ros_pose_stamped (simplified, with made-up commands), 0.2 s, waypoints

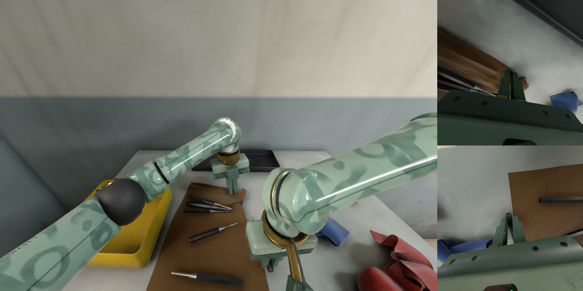R 364 -109 865, 1 0 -100, -10 99 0, 12. L 571 -48 854, -10 -13 -99, 18 -98 11, 4. Base. Head 0 32. Camera 223 0 1244, 85 0 -52, 0 -100 0
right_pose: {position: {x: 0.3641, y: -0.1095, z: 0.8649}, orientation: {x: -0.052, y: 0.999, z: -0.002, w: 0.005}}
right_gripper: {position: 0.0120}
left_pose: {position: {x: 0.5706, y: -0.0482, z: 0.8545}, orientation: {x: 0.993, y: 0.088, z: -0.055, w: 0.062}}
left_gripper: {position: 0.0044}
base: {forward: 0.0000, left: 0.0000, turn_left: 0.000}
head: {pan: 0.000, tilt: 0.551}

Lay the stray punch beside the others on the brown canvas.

right_pose: {position: {x: 0.3663, y: -0.1095, z: 0.8656}, orientation: {x: -0.056, y: 0.998, z: -0.002, w: 0.003}}
right_gripper: {position: 0.0024}
left_pose: {position: {x: 0.5716, y: -0.0470, z: 0.8410}, orientation: {x: 0.992, y: 0.089, z: -0.059, w: 0.061}}
left_gripper: {position: 0.0074}
base: {forward: -0.0001, left: -0.0001, turn_left: 0.000}
head: {pan: -0.002, tilt: 0.551}
